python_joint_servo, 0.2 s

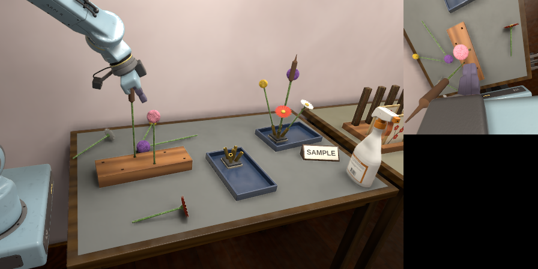R joints -51 4 -30 125 -30 35 36, 459 123 284, 44 -5 -90, -12 -99 0, 0. Torso joints 511. Base. Camera 330 -659 628, 32 80 -50, 94 -33 7
arm.servo_j([-0.892, 0.069, -0.517, 2.175, -0.518, 0.609, 0.625])
arm.gripper.move(0.000)
torso.move(0.511)
base.move(0.000, 0.000, 0.000)

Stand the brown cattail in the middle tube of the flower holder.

arm.servo_j([-0.980, 0.035, -0.504, 2.248, -0.738, 0.619, 0.953])
